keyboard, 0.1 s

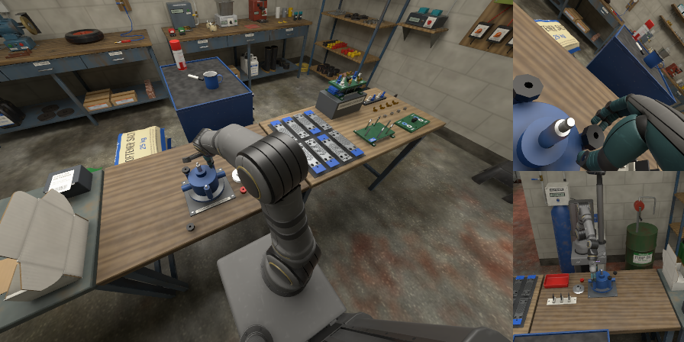R -194 531 480, -1 100 -3, -30 2 95, 38, tips 13 14 104, 20 65 105, 6 64 105. Base. Camera 659, 0 78 63, 100 0 0

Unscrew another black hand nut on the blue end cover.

> a1 w1 e12
